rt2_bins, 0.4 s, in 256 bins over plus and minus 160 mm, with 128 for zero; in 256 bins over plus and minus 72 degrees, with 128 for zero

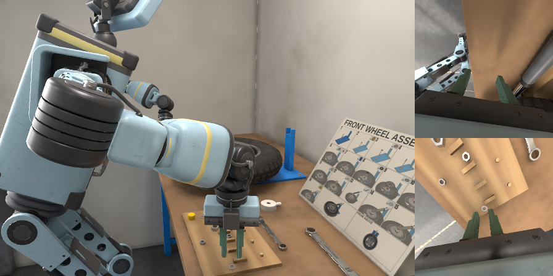R 351 -456 52, 0 1 -100, 93 -36 0, 21. L 317 359 70, -9 -40 -91, 98 -19 -1, 57. Base. Camera 158 -994 449, 25 94 -25, 97 -26 -2

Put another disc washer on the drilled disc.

0 129 129 115 127 128 128 206 128 128 128 128 128 128 123 128 128 128
